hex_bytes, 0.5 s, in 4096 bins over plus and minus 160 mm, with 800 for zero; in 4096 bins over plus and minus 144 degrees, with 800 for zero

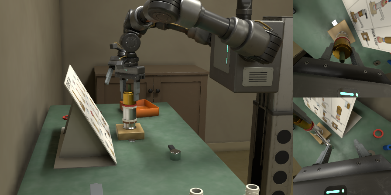R -133 285 1554, -27 79 -56, -90 0 44, 72. L -62 305 1363, 0 100 0, -82 0 57, 50. Base. Camera 1281, 0 22 98, 100 -1 0

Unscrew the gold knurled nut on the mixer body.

8008008008008008005957FA7F87E28047FC47EA4D800800800
